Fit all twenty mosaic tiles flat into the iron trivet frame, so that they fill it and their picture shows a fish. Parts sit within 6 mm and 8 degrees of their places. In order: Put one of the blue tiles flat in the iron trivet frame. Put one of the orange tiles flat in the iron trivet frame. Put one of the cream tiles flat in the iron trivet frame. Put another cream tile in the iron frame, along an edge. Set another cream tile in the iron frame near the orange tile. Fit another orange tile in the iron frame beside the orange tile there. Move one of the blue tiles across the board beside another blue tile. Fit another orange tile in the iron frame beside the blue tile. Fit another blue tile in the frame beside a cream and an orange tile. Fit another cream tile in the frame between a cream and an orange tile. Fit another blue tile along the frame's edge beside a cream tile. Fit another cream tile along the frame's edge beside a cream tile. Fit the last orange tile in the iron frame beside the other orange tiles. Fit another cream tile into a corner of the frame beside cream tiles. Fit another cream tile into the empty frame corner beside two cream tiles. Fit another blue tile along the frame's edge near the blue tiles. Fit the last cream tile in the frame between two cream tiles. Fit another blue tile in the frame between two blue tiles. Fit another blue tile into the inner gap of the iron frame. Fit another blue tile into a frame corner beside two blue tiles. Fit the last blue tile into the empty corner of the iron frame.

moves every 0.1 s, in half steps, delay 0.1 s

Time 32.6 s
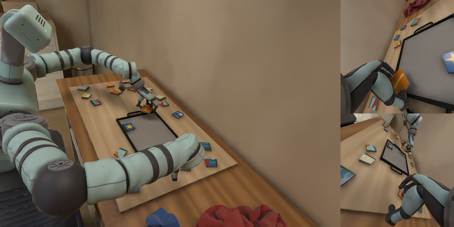C533 R516638375500600500496500600030t512510591i513569592m506536562e461582310 L488643471499600500405499533028t513489591i513433591m505462553e405600524

L516496438500562500500
L517498439501560498500
L517504439499558497500
L515510444498556499500
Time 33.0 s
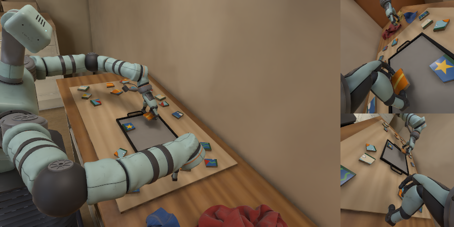C533 R516638375500600499496501600030t512510591i513569592m506536562e461582310 L492643457499600500430499572028t513489591i513433591m505462553e414605514

L509512459500542500500
L504514475501524498500
L500508488499512497500
hold
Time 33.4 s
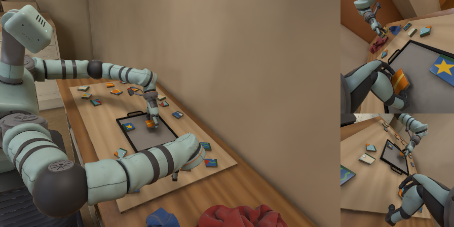C533 R516638375500600500496500600030t512510591i513569592m506536562e461582310 L495647449499600500452500588028t513489591i513433591m505462553e421610504

hold
hold
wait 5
L499500502503500499500
L499508502
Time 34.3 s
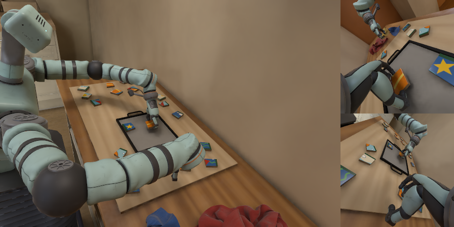C533 R516638375500600500496500600030t512510591i513569592m506536562e461582310 L495647449500600500453500588028t513489591i513433591m505462553e421610503

L497514501501500498500
L497516501
L496512503t499493498
L497506501
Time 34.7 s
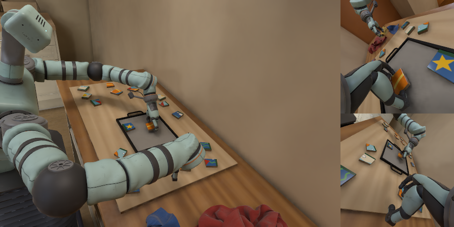C533 R516638375500600500496500600030t512510591i513569592m506536562e461582310 L495650449500600501453500588028t513489591i513433591m505462553e421612503

hold
hold
hold
L495496502498500499500
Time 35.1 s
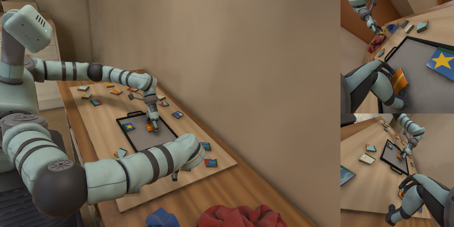C533 R516638375500600500496500600030t512510591i513569592m506536562e461582310 L495652449500600501453499588028t513487591i513432592m505462553e421613503

L495498502496500498500t500496499i501506498
Lt500499500i500502500
Lt500501500i500499500
Lt499501500
L496494500t499502500i500498501
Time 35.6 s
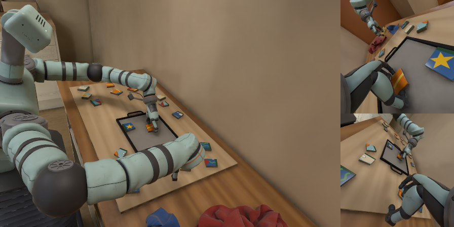C533 R516638375500600500496500600030t512510591i513569592m506536562e461582310 L495652449501600499453501588029t513489591i513430592m505462553e421614504

L496484500
L496474500500498500500t501498500i500501500m500501510
L490470490500494500500t501495499i500505499m500501509
L483470477500490500500t501492499i501507498m500501504e500476504
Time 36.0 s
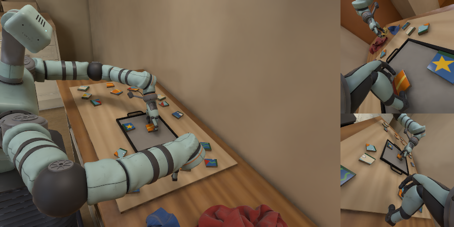C533 R516638375500600500496500600030t512510591i513569592m506536562e461582310 L495648448501600499452501588030t513489591i513430592m505463557e421612504

L472470460500480500500t500500499i500503499m500500503
L461470442500472500500t500502500
L454480434500470500500
L453490431499468502500
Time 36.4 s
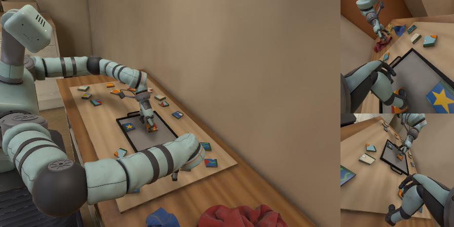C533 R516638375500600500496500600030t512510591i513569592m506536562e461582310 L488643438501600500438501578025t513487590i513434591m505464562e420605506

L453494431499468502500
L455496432499468502500
L453504431499468502500
L453512431499468502500
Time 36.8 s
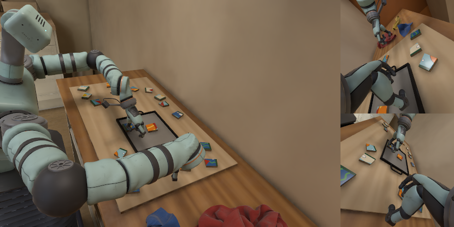C533 R516638375500600500496500600030t512510591i513569592m506536562e461582310 L479643423500600500421500561026t513487590i513434591m505464562e422597502

L456518435499468502500
L460522440500470500500
L469522453500478500500
L479516472497486501500
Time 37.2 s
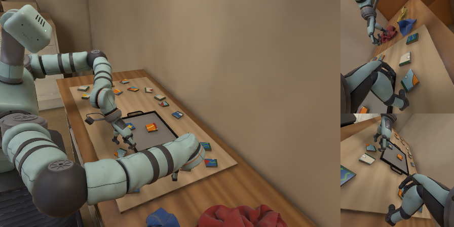C533 R516638375500600500496500600030t512510591i513569592m506536562e461582310 L470648409500600501409500541026t513487590i513434591m505464562e427593491

L488508489
L495500497500498500500
hold
L497496501
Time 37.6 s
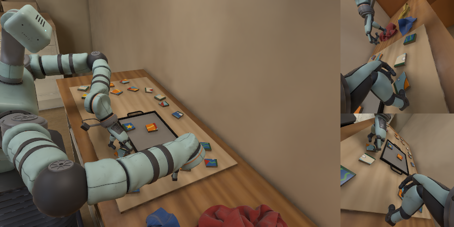C533 R516638375500600499496500600030t512510591i513569592m506536562e461582311 L468650406500600500407500537026t513487590i513434591m505464562e428594487

L497498501
L497508501
L497516501
L497514501
L497508501
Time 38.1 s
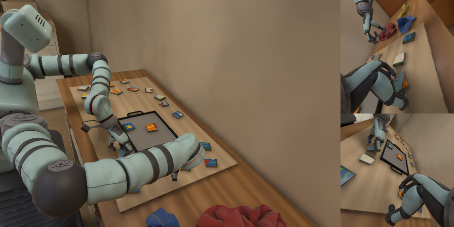C533 R516638375500600500496500600030t512510591i513569592m506536562e461582310 L468652406500600500407500537026t513487590i513434591m505464562e428595487

hold
L497498501
Lt500498500i500503500
Lt501496500i501505500
Lt501496500
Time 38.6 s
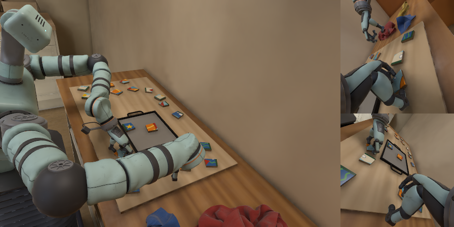C533 R516638375500600500496500600030t512510591i513569592m506536562e461582310 L468653406500600500407500537025t513487590i513435591m505464562e428596487

Lt501497500i501505500
Lt500502500i500501500
Lt499500499i500502499m500500499
Lt499497499i500504498m500500497
Lt500494499i501505498
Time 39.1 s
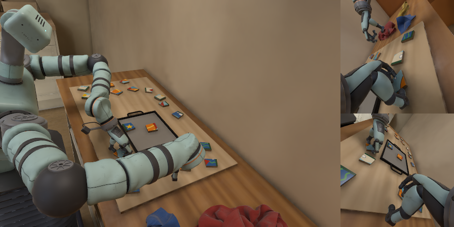C533 R516638375500600500496500600030t512510591i513569592m506536562e461582310 L468653406500600500407500537022t513486590i514439591m505464562e428596487

Lm500500497
L497494501t501494499i501506499m500500497
L497492501
L497490501i501507499m500500497
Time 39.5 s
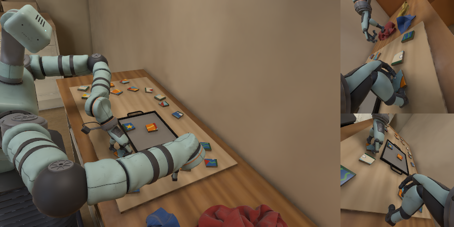C533 R516638375500600500496500600030t512510591i513569592m506536562e461582310 L468653406500600500407500537019t513484590i514439591m505463558e428596487

L497488501
L497484501
L498478504m500500498
L501472514500496500500
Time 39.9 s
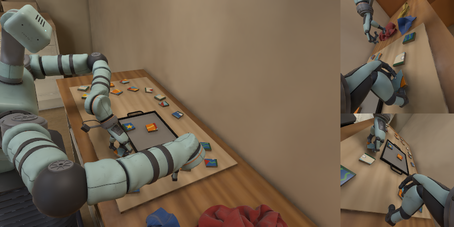C533 R516638375500600500496500600030t512510591i513569592m506536562e461582310 L468651406500600500407500537019t514483591i514439592m505463556e428595487

L505470528500488500500
L511470551500478500500m500499498
L515472572500468500500
L517480582500464500500
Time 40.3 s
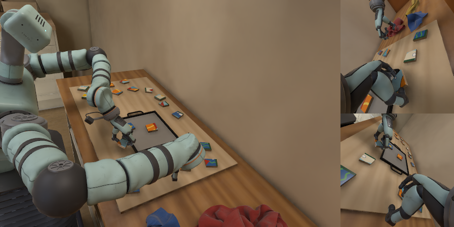C533 R516638375500600500496500600030t512510591i513569592m506536562e461582310 L471645415500600500403500525019t514483591i514439592m505463553e426590491

L519488586500464500500
L519494586500464500500
L519496586503464499500
L519496586503464499500
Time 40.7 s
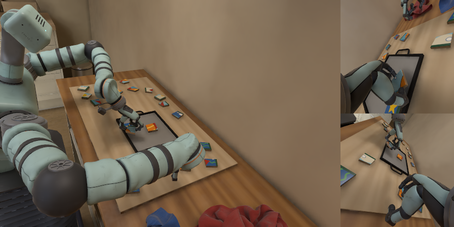C533 R516638375500600500496500600030t512510591i513569592m506536562e461582310 L475643434500600499400500498020t514483591i514439592m505462553e422586500

L519496586500462500500
L518498587500462500500
L519498586502464501500
L517502582502466501500
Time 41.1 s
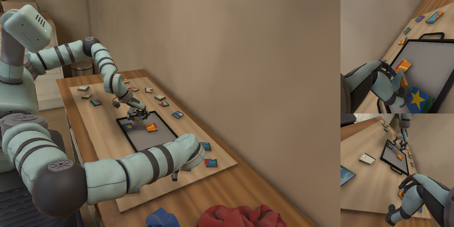C533 R516638375500600500496500600030t512510591i513569592m506536562e461582310 L480643453500600499405500470020t514483591i514439592m505462553e417584507

L516508575501468498500
L512512557501476498500
L506514535500484500500
L501508514
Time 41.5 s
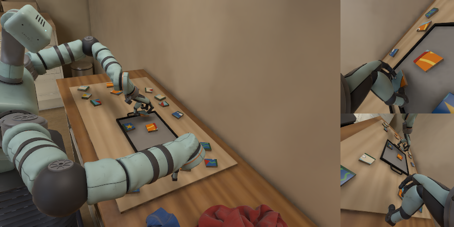C533 R516638375500600500496500600030t512510591i513569592m506536562e461582310 L484646468500600499413499450020t514483591i514439592m505462553e415585511

L498500504503498499500
hold
hold
hold
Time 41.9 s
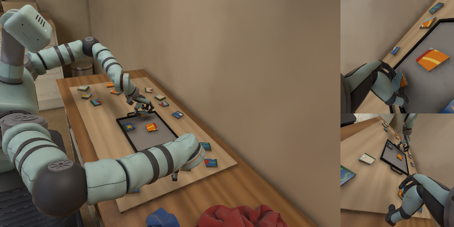C533 R516638375500600500496500600030t512510591i513569592m506536562e461582310 L484647469500600500414500448020t514483591i514439592m505462553e415585511

hold
L499502502500498500500
L499508502502498501500
L499514502
L497516501
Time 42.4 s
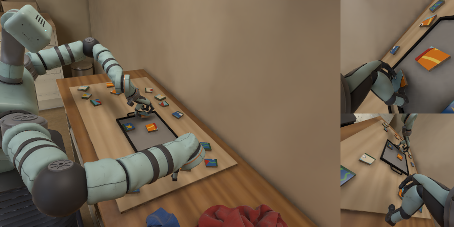C533 R516638375500600500496500600030t512510591i513569592m506536562e461582310 L484648469499600501415500448020t514483591i514439592m505462553e415586511

L496512503
L497504501
L497500501
hold
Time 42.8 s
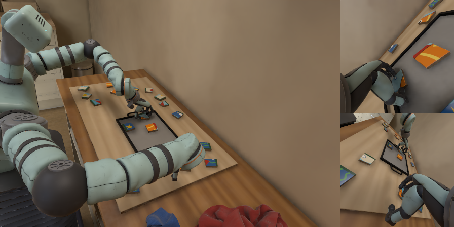C533 R516638375500600500496500600030t512510591i513569592m506536562e461582310 L484651469499600501415500448020t514483591i514439592m505462553e416588511

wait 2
Lt500497499i500504499
Lt499500500i500501500
Lt500501500i500499500
Lt500502500i500499500
Lt500503500i500498500
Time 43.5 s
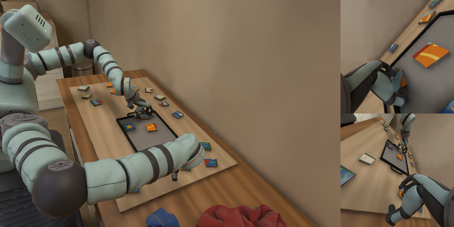C533 R516638375500600500496500600030t512510591i513569592m506536562e461582310 L484651469499600501415500448021t514484591i514438592m505462553e416588511

hold
hold
Lt500499500i500499500m500501503
R489498503500498500500i500499500 L497490501m500500505
R476504510500492500500t500502500i500496499m500500499 L497480501m500500505
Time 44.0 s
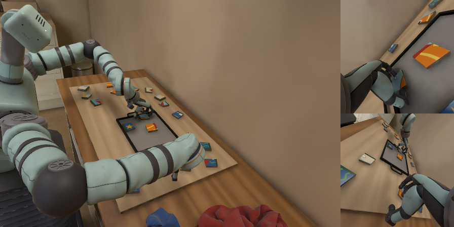C533 R516638375500600500495500600030t512510591i513569592m506536562e461582310 L484651469499600501415500448024t514486591i514436592m505463554e416588511

R455510521501484498500t500499501i500499500m500500501 L501472507500498500500t498504500i499495499m500500505
R430518532500476500500t500502500i500497500m499500500 L509468521m500500505
R414520537500470500500t501501499i500501500m500500501 L524470543498496499500t499504500
R409518542500466500500 L542472569498494499500
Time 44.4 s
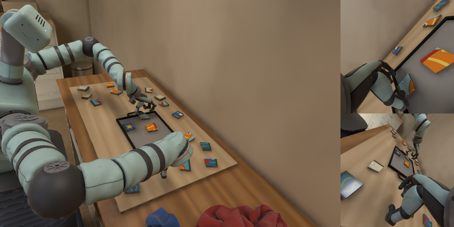C533 R504642381500600500481501598028t512511591i513566591m505536562e460582309 L486646472499600501415500447029t512489591i513432591m505463561e415585511

R409518542502466501500t500500499 L552480585498492499500m500500501
R412522541501468503500 L555498591501492498500
R425522534499472502500 L556514590501494498500
R449520522500480500500 L555520587499494497500
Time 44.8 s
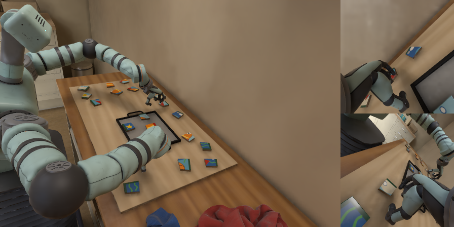C533 R485647389500600500458501591028t513511590i513567591m506536562e460582310 L498644491499600500419499442030t512490591i513431591m505463562e414588513

R471514511502490501500 L544522574499494497500
R486504504 L528522549501494498500
L515514526
L503504511
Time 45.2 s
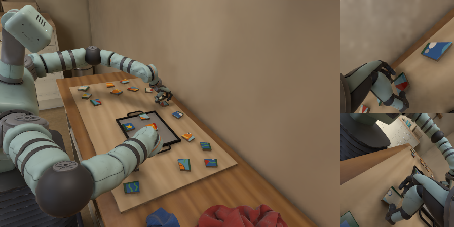C533 R480650392500600500452500588028t513511590i513567591m506536562e462583311 L507649504499600499421499438030t512490591i513431591m505463562e416596511

R497496501
hold
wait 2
R497496501
R496496503 L496496498
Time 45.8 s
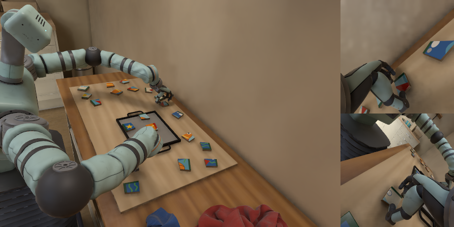C533 R480650392500600500452500588028t513511590i513567591m506536562e462583311 L508650505500600500421499438030t512490591i513431591m505463562e417597511

hold
hold
L498498499
hold
